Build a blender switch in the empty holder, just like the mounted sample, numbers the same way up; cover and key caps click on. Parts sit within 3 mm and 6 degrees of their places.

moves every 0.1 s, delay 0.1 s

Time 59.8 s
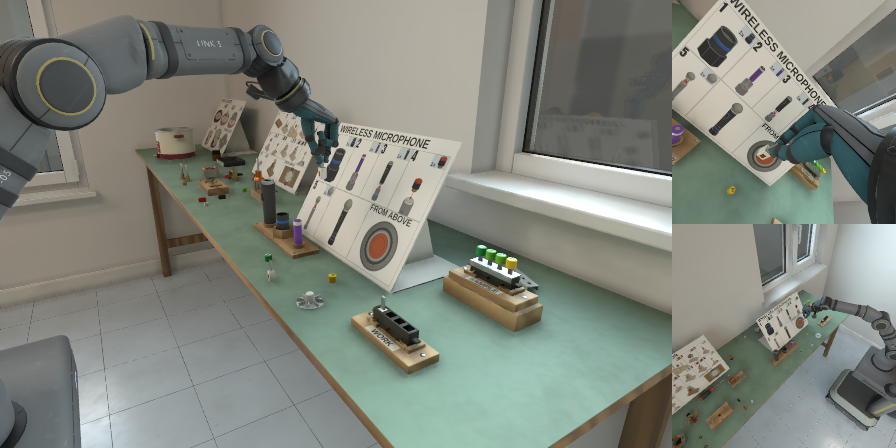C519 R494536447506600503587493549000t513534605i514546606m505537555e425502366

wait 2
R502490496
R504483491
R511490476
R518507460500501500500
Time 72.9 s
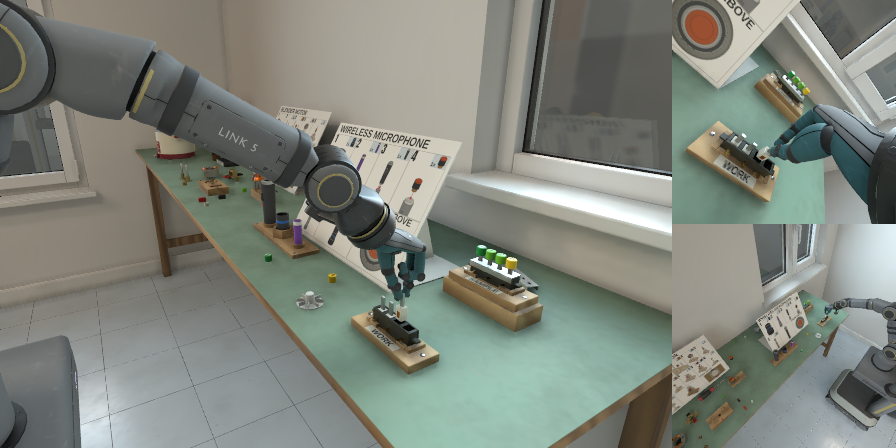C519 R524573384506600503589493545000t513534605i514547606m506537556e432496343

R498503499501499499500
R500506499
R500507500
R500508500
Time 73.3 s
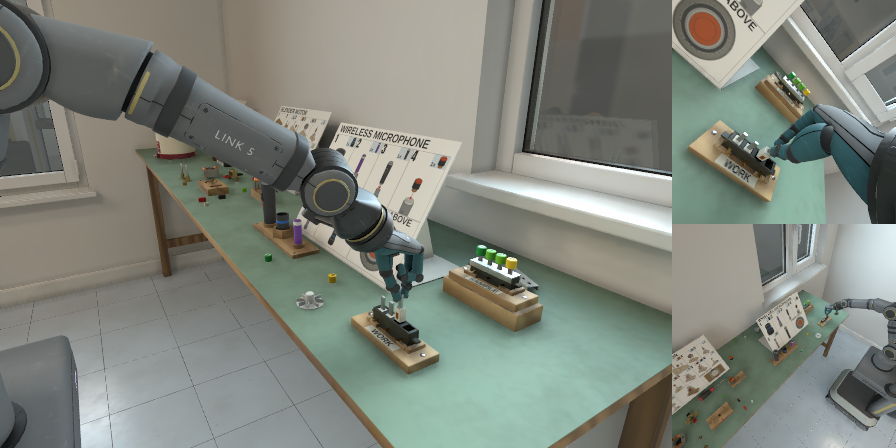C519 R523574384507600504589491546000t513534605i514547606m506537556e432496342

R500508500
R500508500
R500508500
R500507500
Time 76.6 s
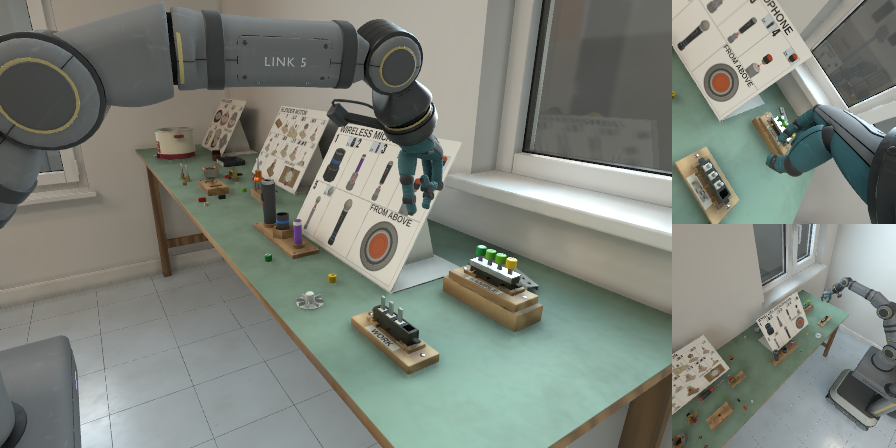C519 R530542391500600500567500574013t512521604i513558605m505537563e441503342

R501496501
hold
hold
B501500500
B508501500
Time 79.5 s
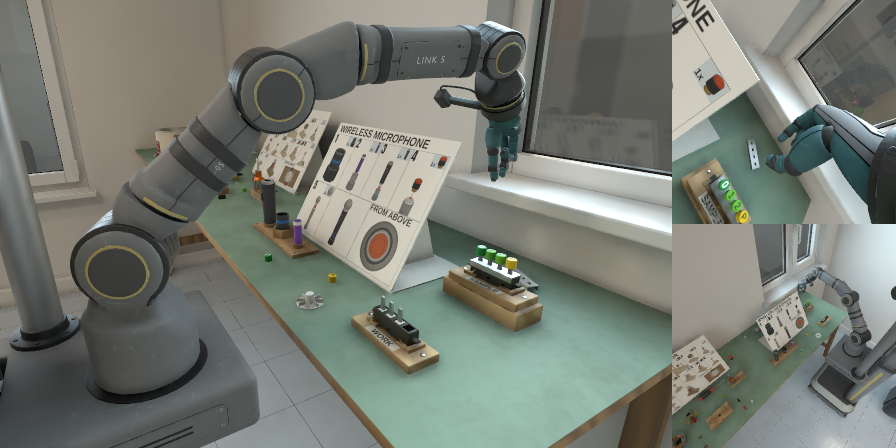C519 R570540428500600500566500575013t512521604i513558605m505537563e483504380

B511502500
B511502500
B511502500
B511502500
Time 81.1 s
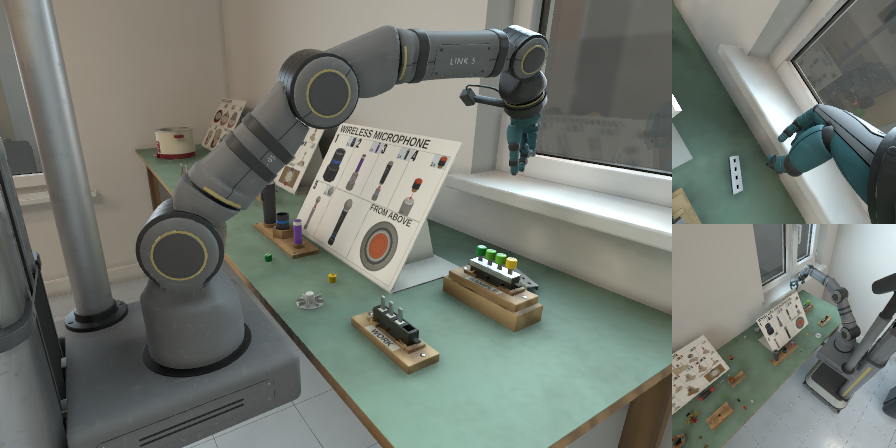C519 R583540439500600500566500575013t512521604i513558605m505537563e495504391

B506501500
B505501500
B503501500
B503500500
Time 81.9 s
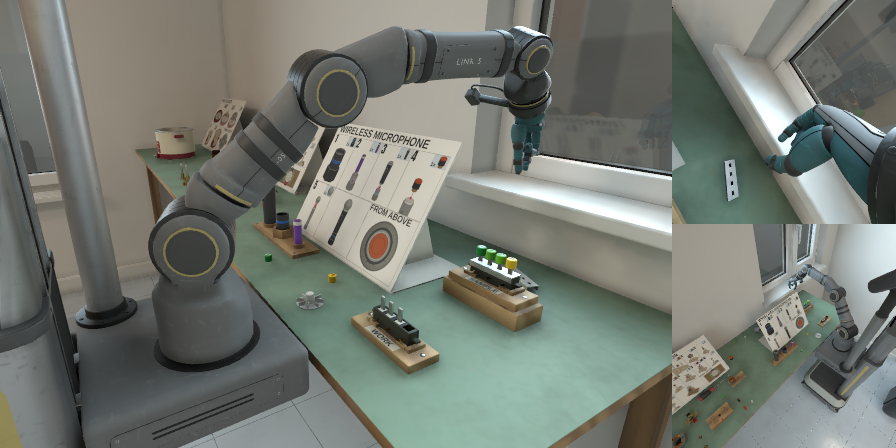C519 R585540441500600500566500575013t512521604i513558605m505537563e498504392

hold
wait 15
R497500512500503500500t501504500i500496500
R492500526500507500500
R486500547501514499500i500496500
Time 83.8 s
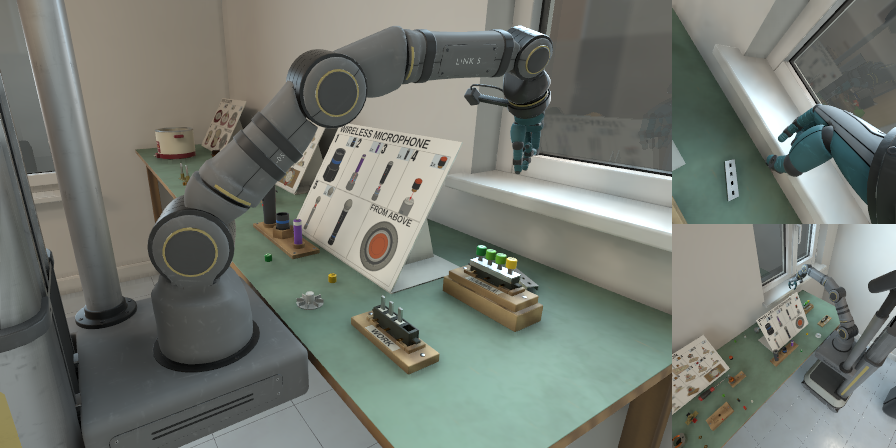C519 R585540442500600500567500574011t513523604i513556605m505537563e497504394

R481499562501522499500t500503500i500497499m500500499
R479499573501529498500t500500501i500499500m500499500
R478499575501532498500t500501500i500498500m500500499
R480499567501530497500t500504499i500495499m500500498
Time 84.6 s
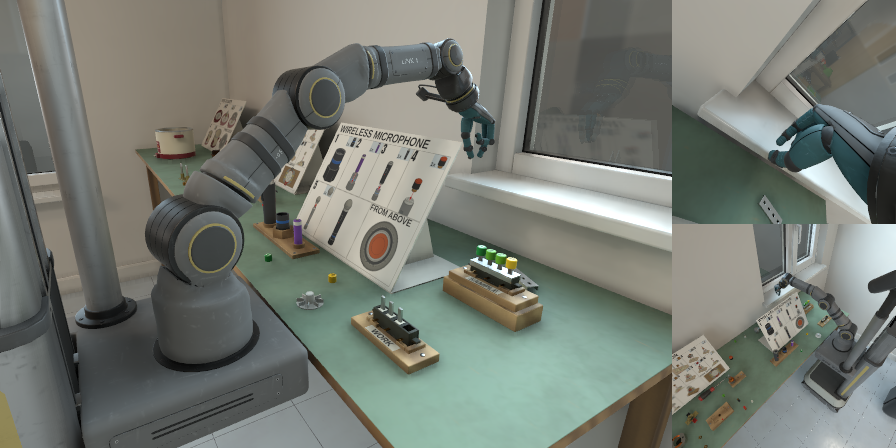C519 R574540477503600501594497535004t513527604i513551605m505537562e490509416

R499499501
hold
hold
B500502500
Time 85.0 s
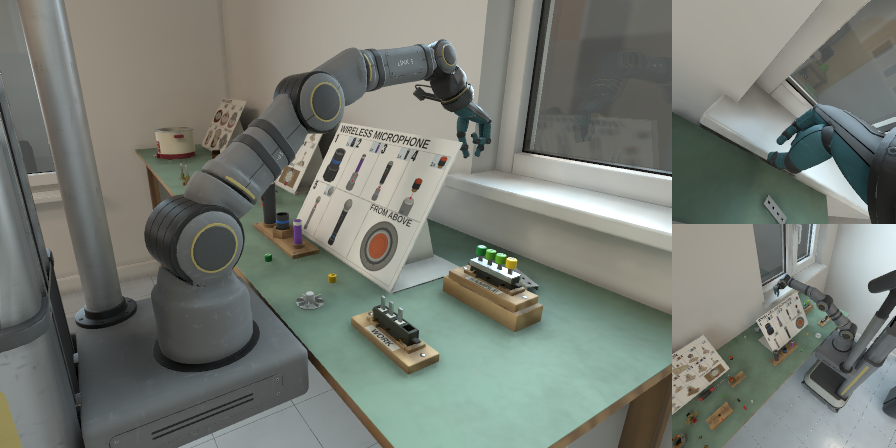C519 R574540479503600501595496532007t513525604i513553605m505536562e490510417

B500510500
B500521500
B500533500
B500543501
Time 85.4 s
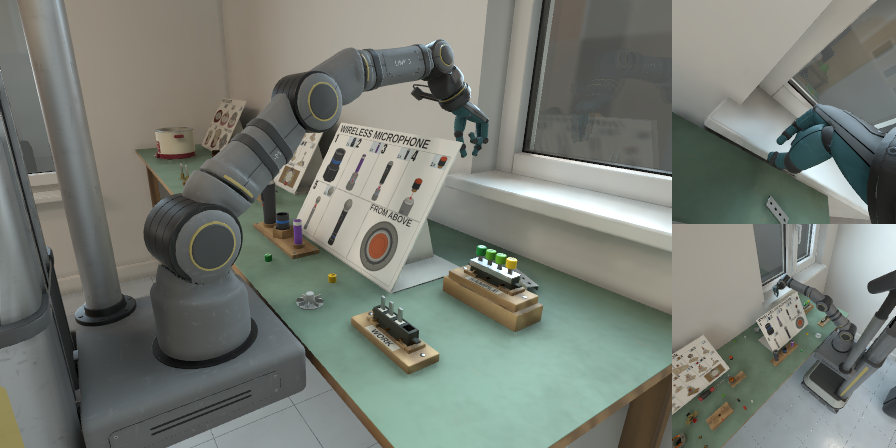C519 R572540481503600501595496532007t513525604i513553605m505536562e488510420

B501552501
B501559501
B501565501
B500569501
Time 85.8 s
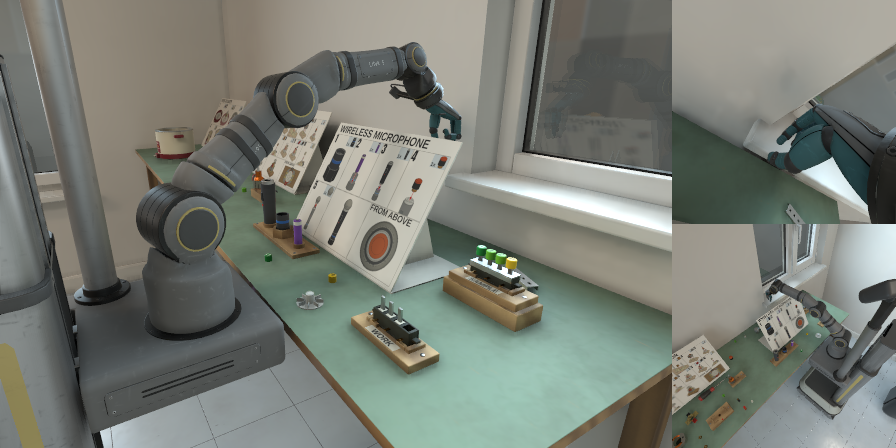C519 R560540502503600501595496532007t513525604i513553605m505536562e474510443

B500571501
B500571501
B501570501
B501566500
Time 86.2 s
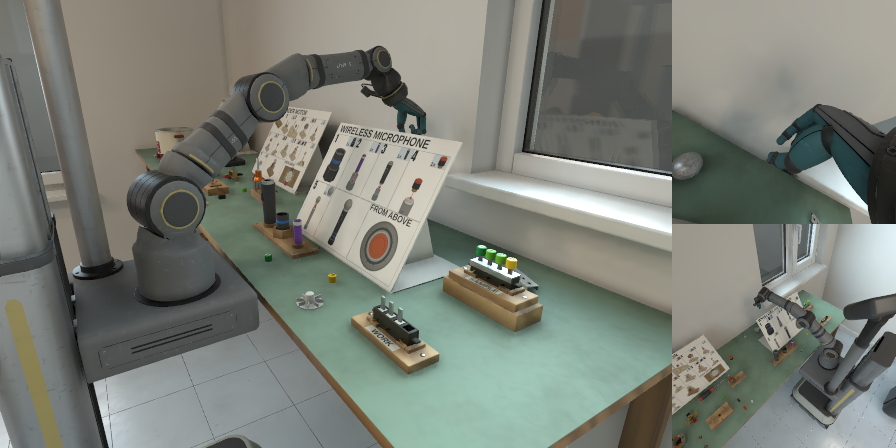C519 R544540527503600501595496532007t513525604i513553605m505536562e459510468

B500559500
B500551501
B500543501
B500533500
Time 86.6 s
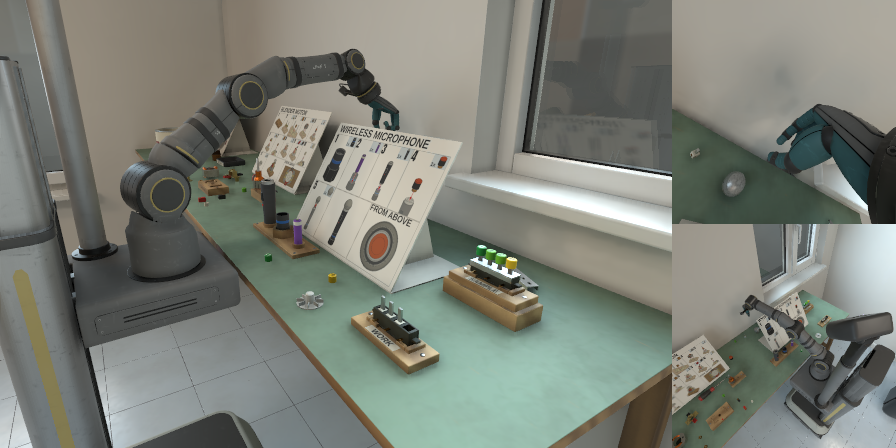C519 R531540547504600501595496532007t513525604i513553605m505536562e447510486

B500521500
B500510500
hold
hold
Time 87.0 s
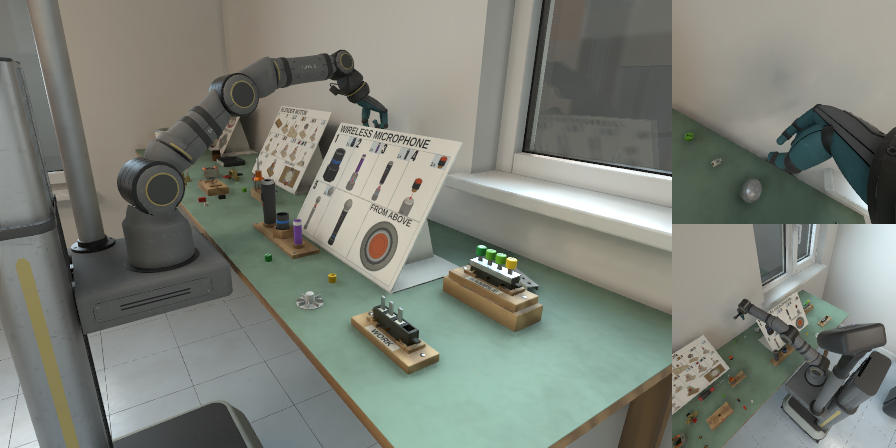C519 R527540554503600501595496532007t513525604i513553605m505536562e444510491

hold
hold
R500513501500507500500
R500529504500514499500
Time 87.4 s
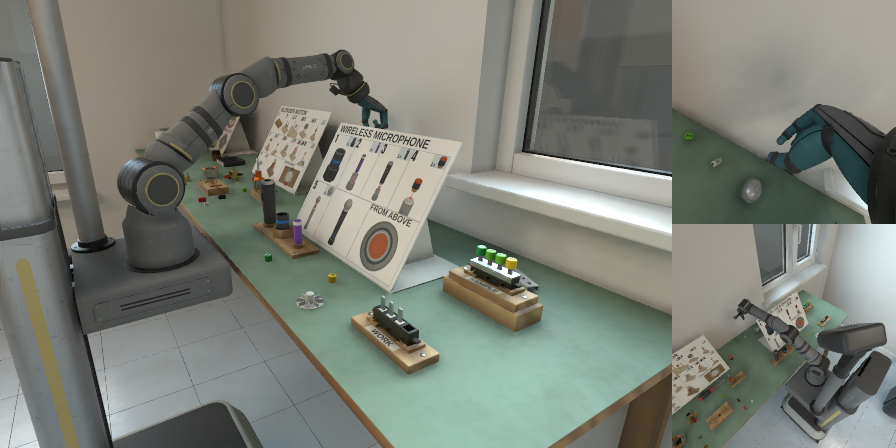C519 R527540554503600501595496532007t513525604i513553605m505536562e444510491

R499551507500524498500
R498568510500530498500
R498576511501531497500
R498577510500528497500
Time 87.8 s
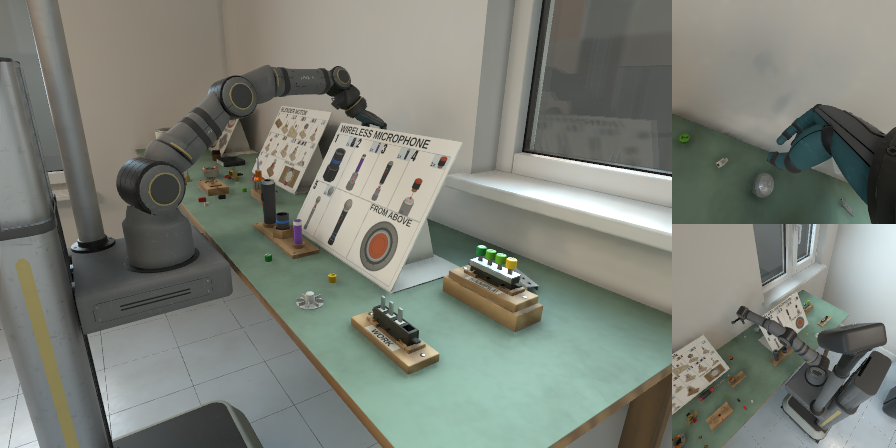C519 R527553555504600500599496512007t513525604i513553605m505536562e442513496

R499563507500520498500
R499547504500513499500
R500527501
hold
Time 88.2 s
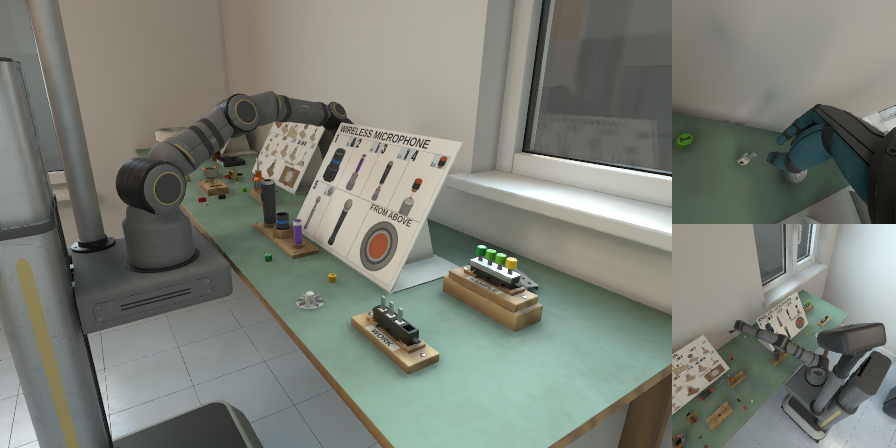C519 R527576558507600499599493486007t513525604i513553605m505536562e442524505

hold
hold
hold
hold
hold
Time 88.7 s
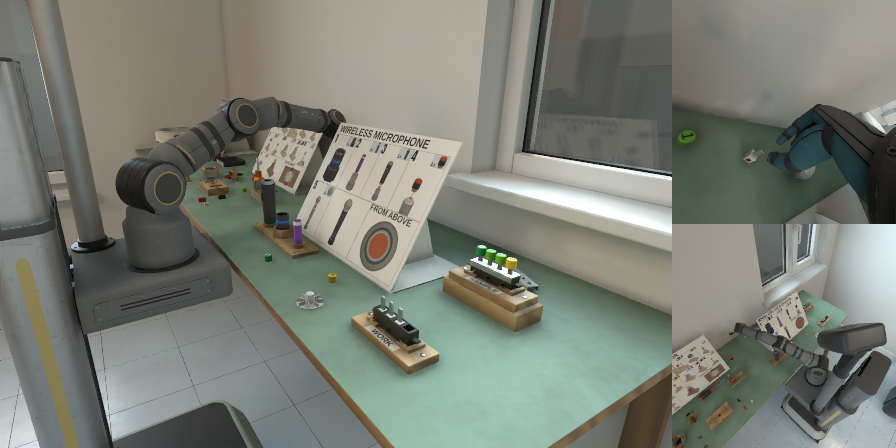C519 R527578558507600499599493484007t513525604i513553605m505536562e442525505

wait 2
R500508503
R500517506t500502500i500499500
R500522506t500504500i500497500
R501521504
Rt500504500i500496500
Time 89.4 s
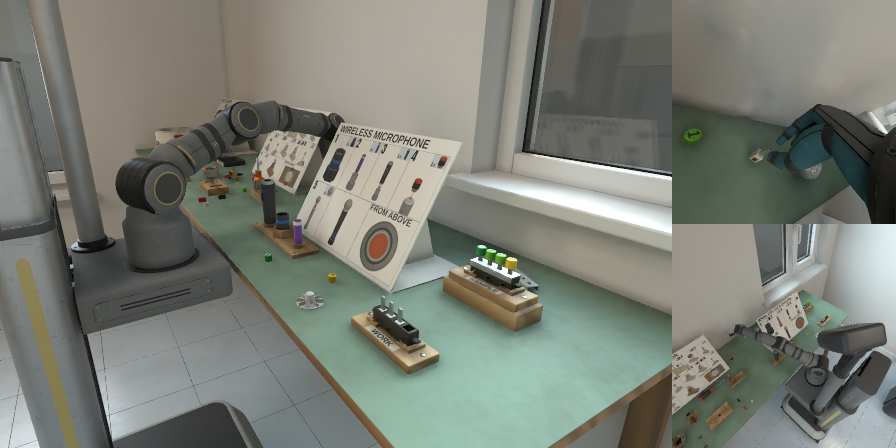C519 R527582560507600499599493484004t513527604i513551605m505536562e443528506

R500507500t500504500i500496500
Ri500496500
Rt500504500i501496500
Rt500504500i501496500
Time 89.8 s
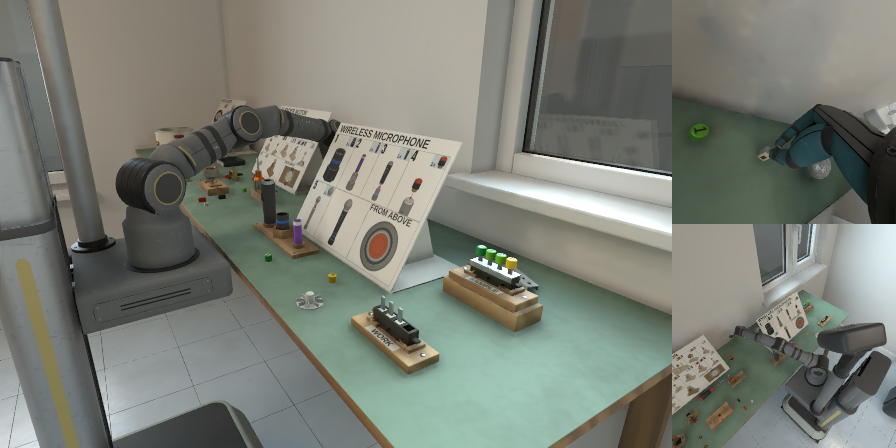C519 R527585560507600499599493484000t513531604i513547605m505536562e443529506

Rt499500500i500497500
Rt500503498i500496498m500500499
Rt501505498i501494498m500500497
R501500499t501508498
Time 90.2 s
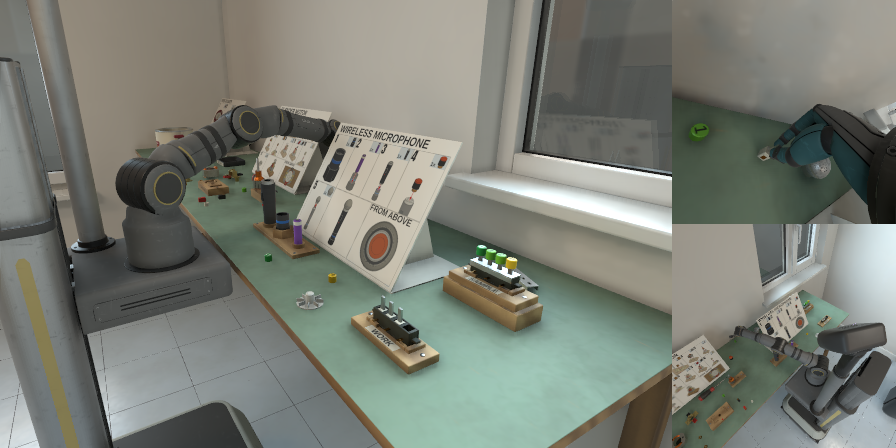C519 R527585560507600499599493484000t513532605i514545606m505536562e443529506

Rm500500497
R501493499i501494498m500500497
R500480498t501505498
R500461494500499499500m500500497
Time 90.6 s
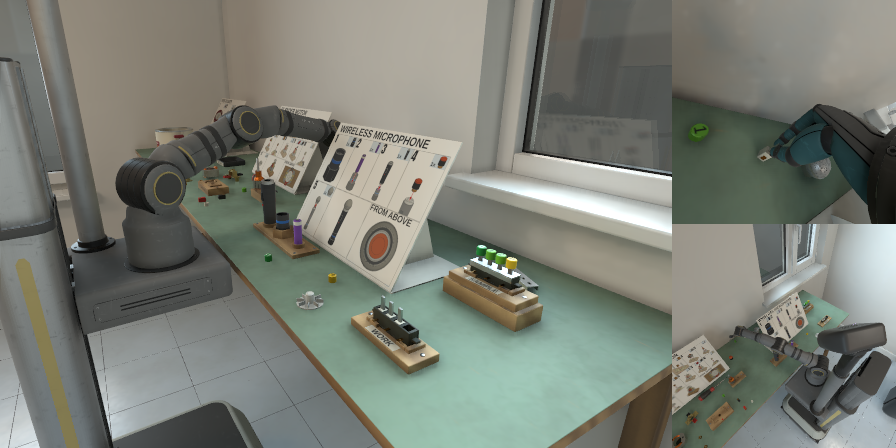C519 R527584560507600499599493484000t513533604i514546606m505537558e443529506

R500442486500498499500
R500429477500497500500
R499421471500496500500
R499417467500496500500
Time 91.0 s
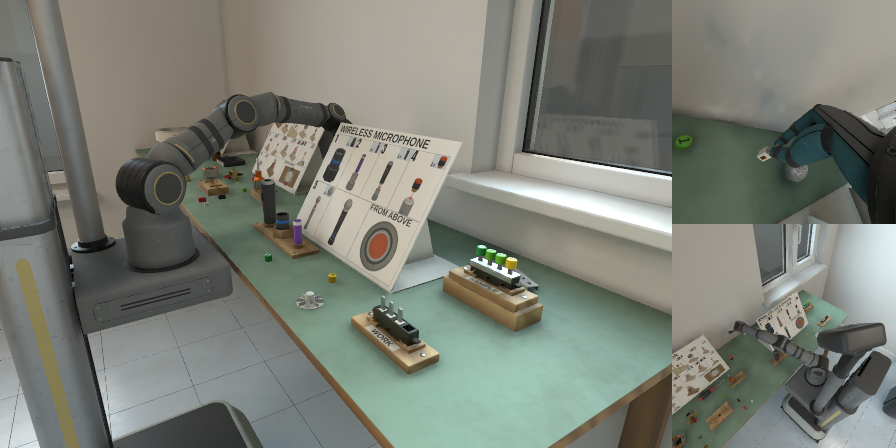C519 R527567556507600499599493486000t513533604i514545606m505537556e440517501

R499416466500495500500
R499416465500495500500
R499417463500495501500
R499420458500494501500
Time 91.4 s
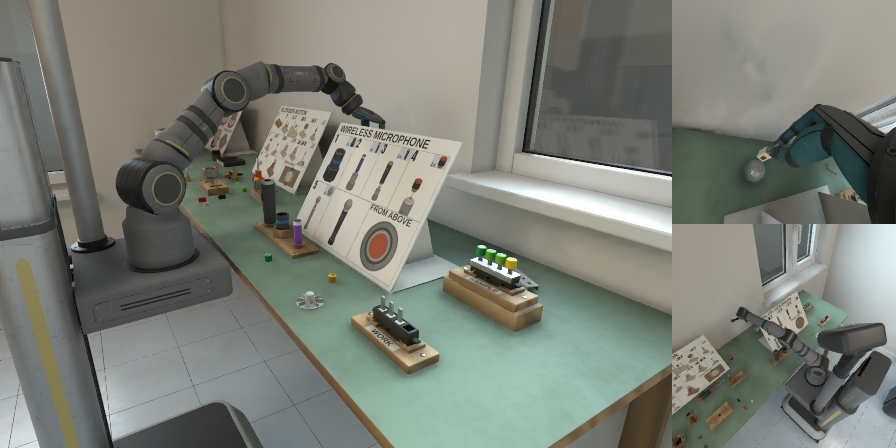C519 R527541546508600500599492492000t513533604i514545605m505537556e438507493

R499426450499494500500
R499436439499493500500
R499447429499493500500
R499461421500493500500
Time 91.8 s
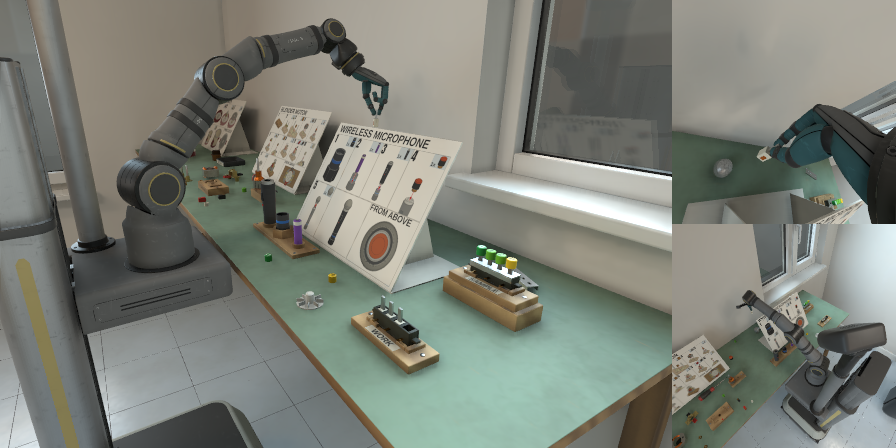C519 R526520532508600500600492498000t513533604i514545605m505537556e438501486

R499474415500493500500
R499486412500493500500
R499493410500493500500
R499497410500493500500
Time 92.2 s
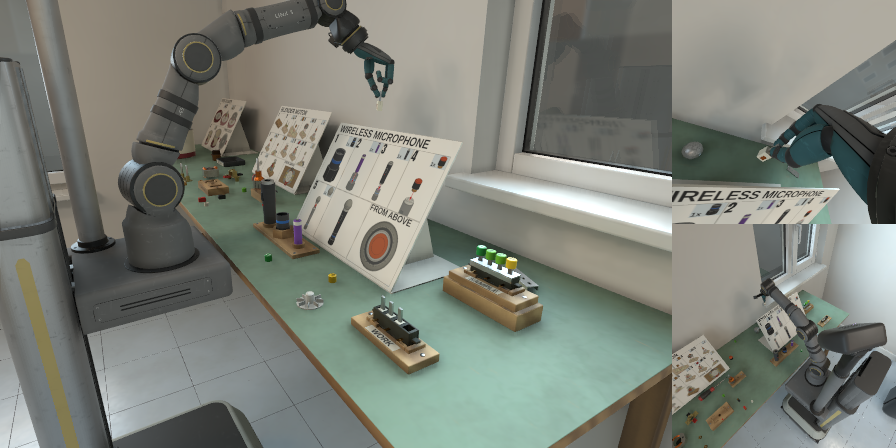C519 R526509503508600501599492507000t513533604i514545606m505537556e428490468

R499499409500492500500
R499500409500492501500
R499500409500492501500
R499500410499492500500
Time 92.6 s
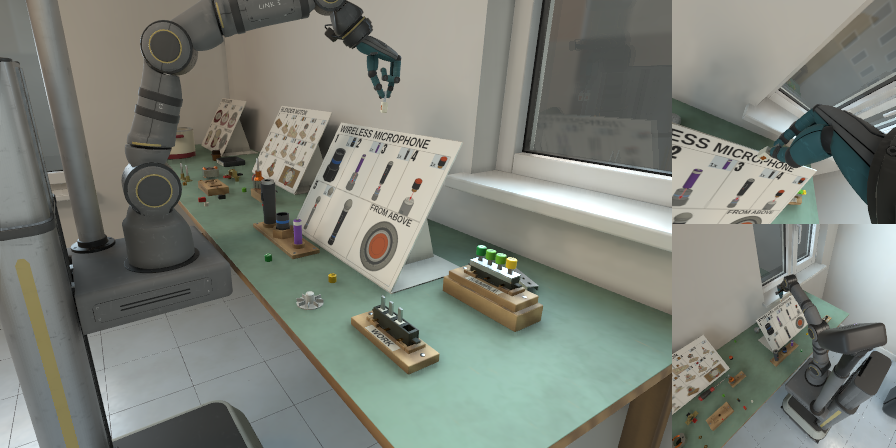C519 R526509478507600502599492514000t513533604i514545606m505537556e423488460

R499500409499492500500
R499500409499493500500
R499500409500493500500
R499504410500493500500
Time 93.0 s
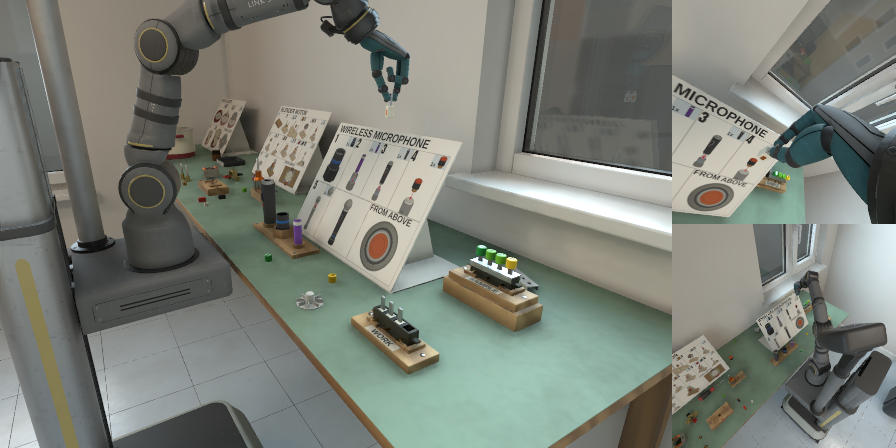C519 R526509446507600502597493523000t513533604i514545606m505537556e427489454

R499510411500492500500
R500521414499493500500
R500533418499493500500
R500546426500493500500
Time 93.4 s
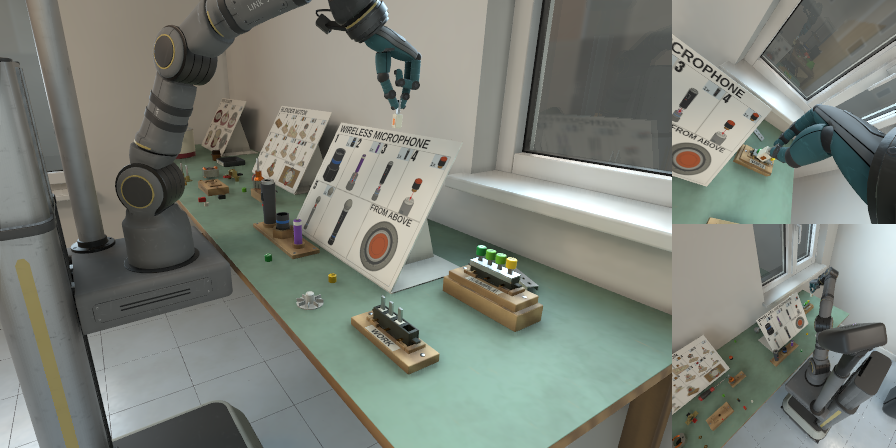C519 R526511421507600502595493530000t513533604i514545606m505537556e436493448

R499558434500493500500
R499568444500494500500
R499576453500495500500
R500580459500495500500
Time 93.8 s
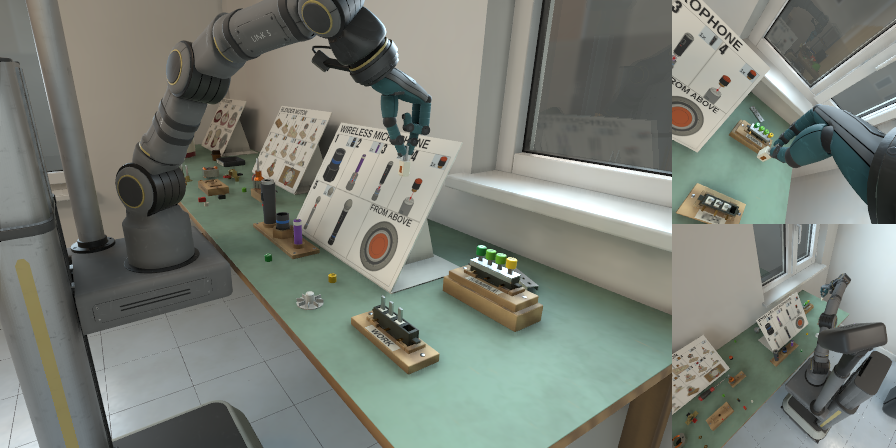C519 R526528399506600503592493537000t513533604i514545606m505537556e443500437

R500581462500495500500
R500580465499496499500
R500576468499496499500
R500566475
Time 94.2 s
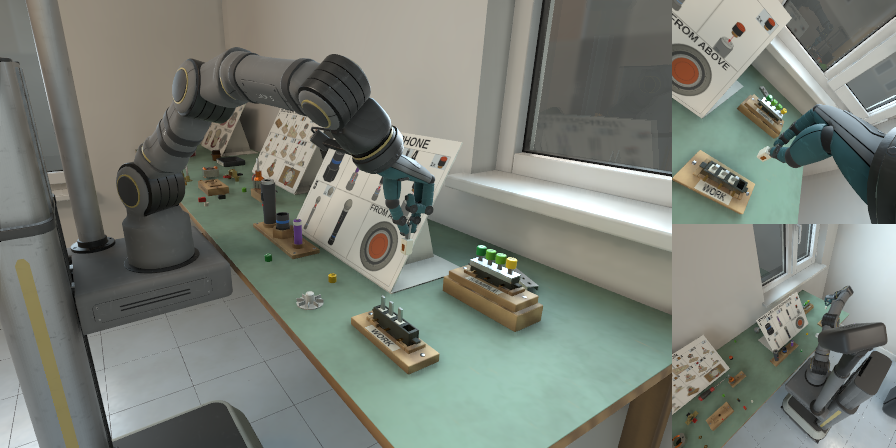C519 R526553386506600503590493543000t513533604i514545606m505537556e448508428

R500551483500498500500
R500534491
R500518497
hold
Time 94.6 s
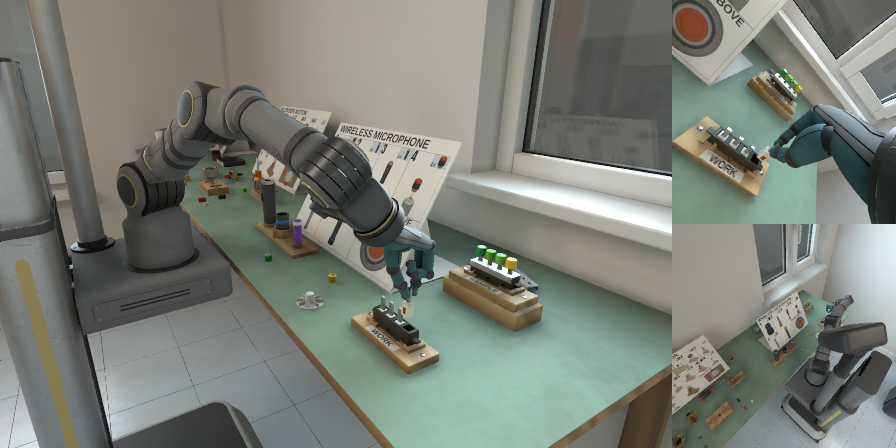C519 R526573379506600504589493545000t513533604i514545606m505537556e451516422

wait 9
R500500501
hold
hold
Rt502505499m500501499
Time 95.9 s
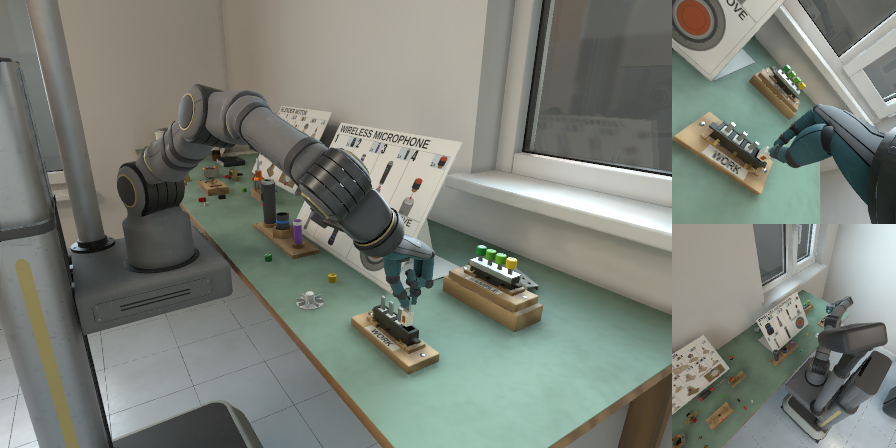C519 R526574379506600504589493545000t513533604i514545606m505537556e451516422

hold
hold
R501500500500500499500
R501501500502500496500
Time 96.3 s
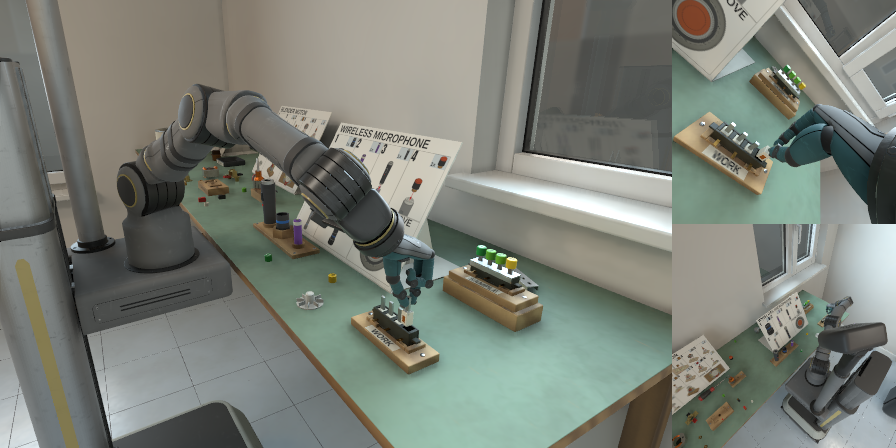C519 R526574379506600504589493545000t514532605i514545605m505538555e451516422

R501503500503501495500
R501505500
R501507500501500498500e502503500
R500508500
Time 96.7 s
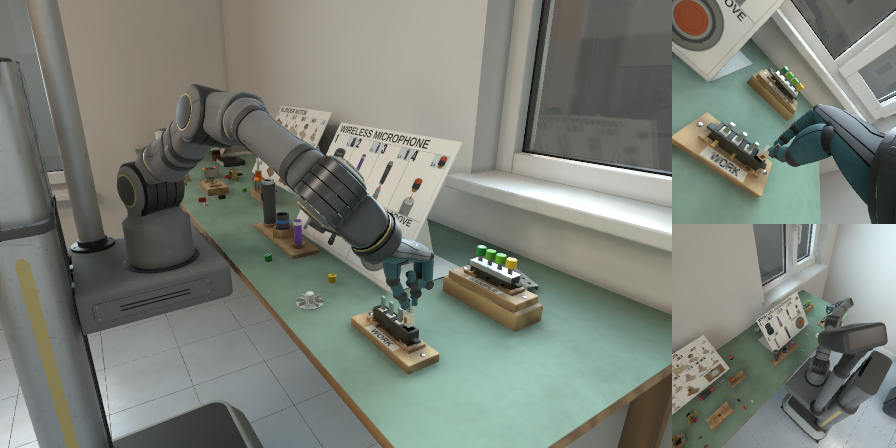C519 R526575379511599506589488544000t514532605i514545605m505538555e451516421

R500508501
R500508501
R501508501
R501508501
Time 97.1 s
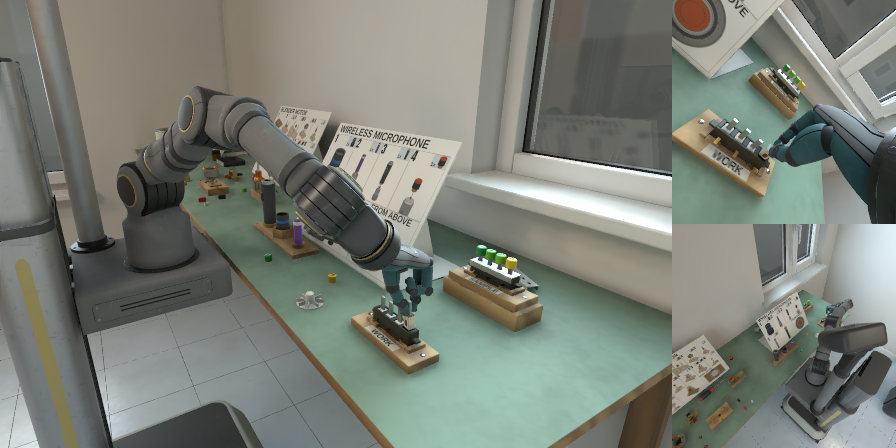C519 R526577379511599506589487545000t515532605i514545605m505538555e451517421

R501500501
R500498501
hold
Rt499506498
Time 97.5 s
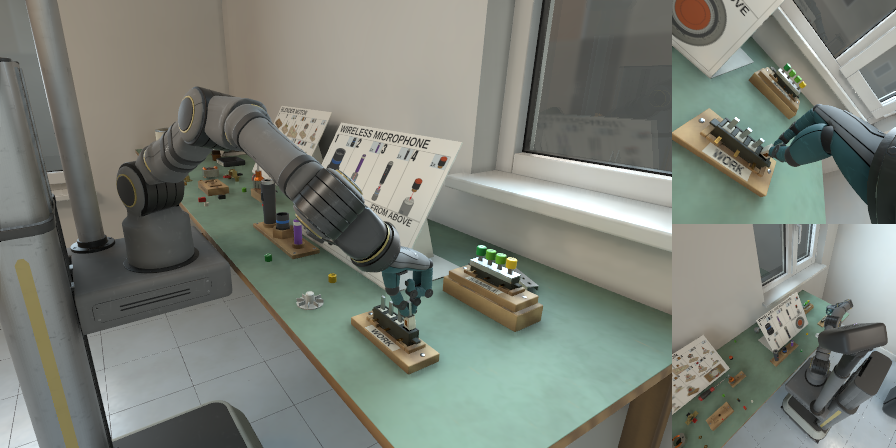C519 R526577379511599506589487545000t515532605i514545605m505538555e451517421

hold
hold
R501496501
R501493501
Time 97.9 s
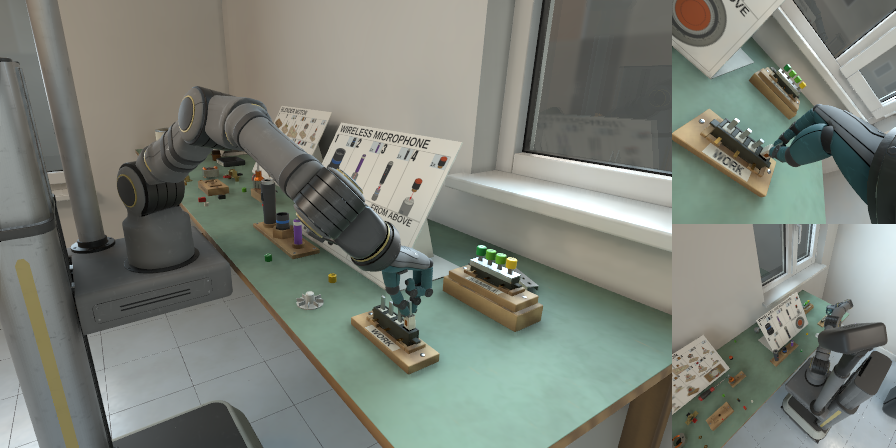C519 R526577379511599506589487545000t514532605i514545605m505538555e451517422

R501489501
R500489500
R500492500
R500495500
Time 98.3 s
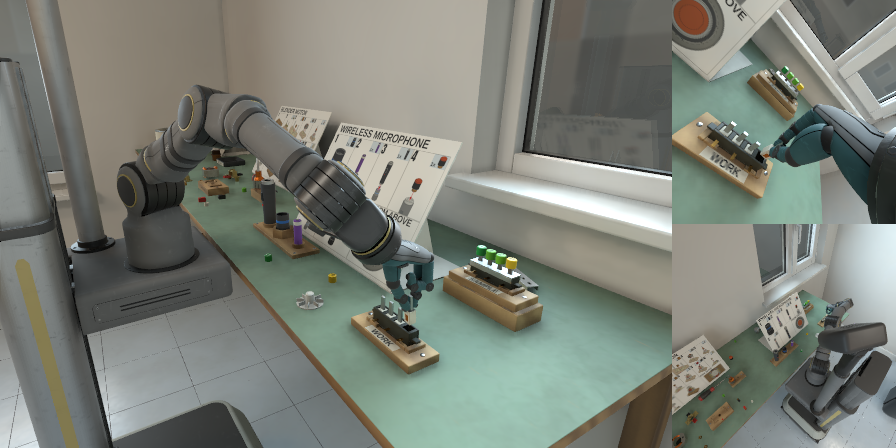C519 R526574379511599506589487545000t514532605i514545605m505538555e451516422

hold
R500499501500501500500
hold
R501500501
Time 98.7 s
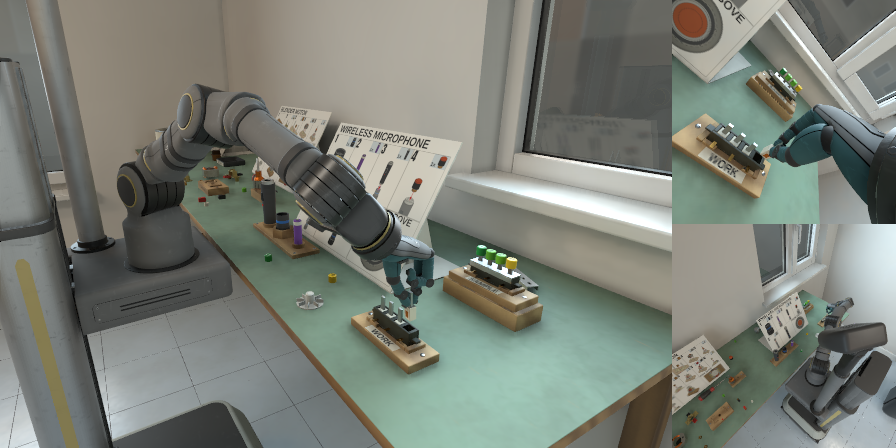C519 R526573379511599506589487544000t514532605i514545605m505538555e451516422

R501500500
hold
hold
hold
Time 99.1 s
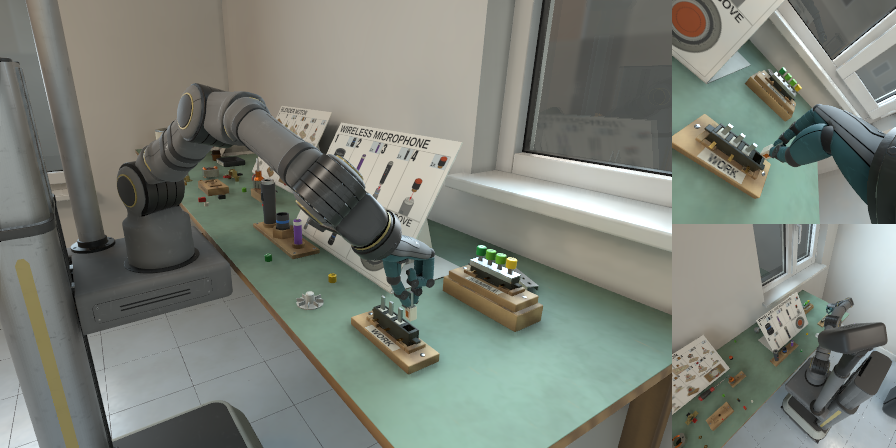C519 R526574379511599506589487544000t514532605i514545605m505538555e451516422

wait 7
R500501501500499501500
R500503501499498503500
R500505501498496504500
R501506501498495505500
R501507502498495505500
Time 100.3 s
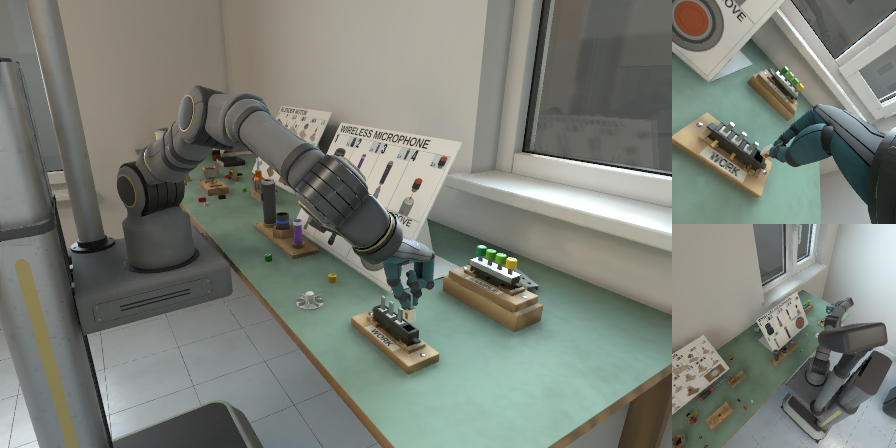C519 R526575379508600505588490546000t514532605i514545605m505538555e452517421

R501508501
R501508501499498502500
R500508501
R500507501
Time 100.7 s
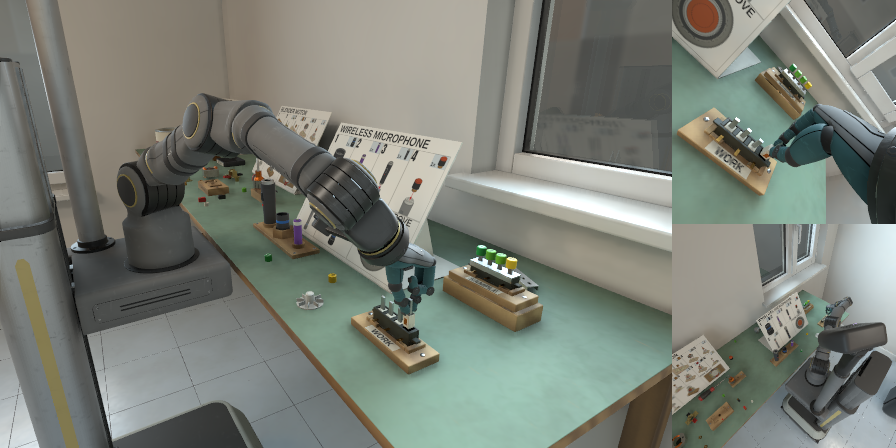C519 R526577379504600504587494549000t514532605i514545605m505538555e453520421

R500507501
R500507501
R501507501
R500507500
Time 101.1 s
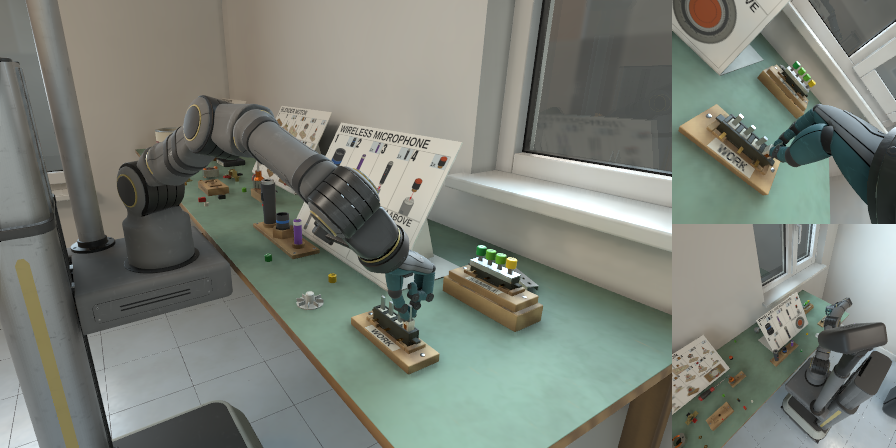C519 R526580379504600504587494550000t514532605i514545605m505538555e453520421

R500507500
R500507500
R500506501
R501505501
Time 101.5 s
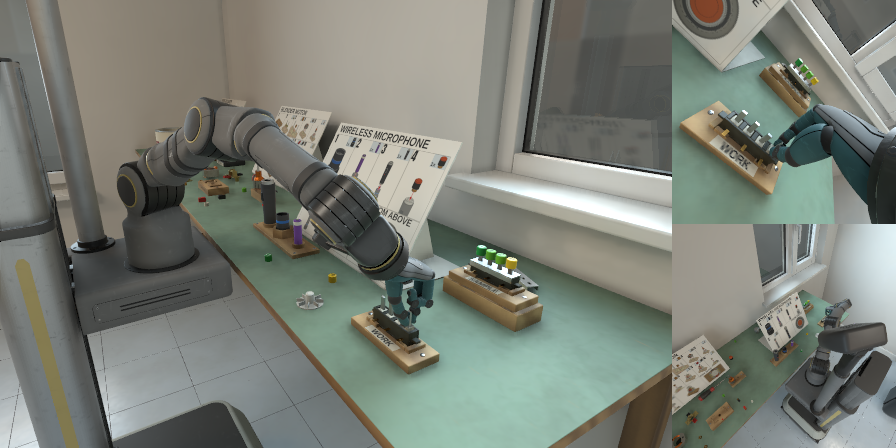C519 R526582379504600504587494550000t514532605i514545605m505538555e454521420

hold
R500500501
hold
hold
